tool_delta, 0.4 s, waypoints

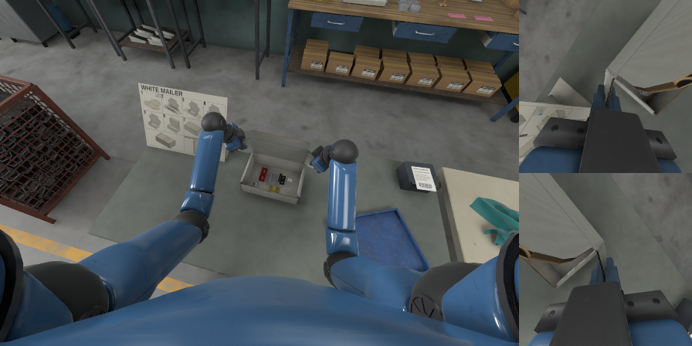R 218 672 469, -10 88 46, 70 -27 66, 7. L -69 671 552, 33 88 34, 24 27 -93, 7. Base. Head 0 58. Camera 841, 0 85 53, 100 0 0

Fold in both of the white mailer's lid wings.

R503489501491499534494 L503511501508499466493 B500500500
